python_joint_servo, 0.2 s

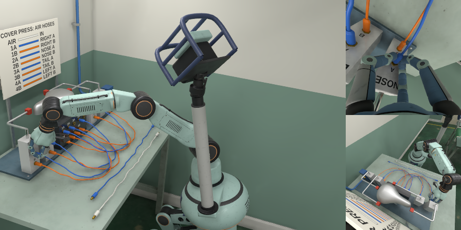R joints -36 37 49 -20 67 -53, 610 349 111, 35 0 -94, -3 100 -1, 6, tips 0 -23 145, 3 0 145, -6 0 147. Torso joints 84. Base. Camera -205 1296 919, 23 -87 -44, -95 -30 10
arm.servo_j([-0.620, 0.651, 0.848, -0.352, 1.169, -0.920])
arm.gripper.move(0.006)
arm.move_thumb(0.000, -0.023, 0.145)
arm.move_index(0.003, 0.000, 0.145)
arm.move_middle(-0.006, 0.000, 0.147)
torso.move(0.084)
base.move(0.000, 0.000, 0.000)

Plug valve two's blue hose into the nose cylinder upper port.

arm.servo_j([-0.618, 0.651, 0.851, -0.352, 1.158, -0.927])
arm.gripper.move(0.027)
arm.move_thumb(0.000, 0.001, 0.133)
arm.move_index(-0.027, -0.015, 0.117)
arm.move_middle(0.028, -0.016, 0.115)
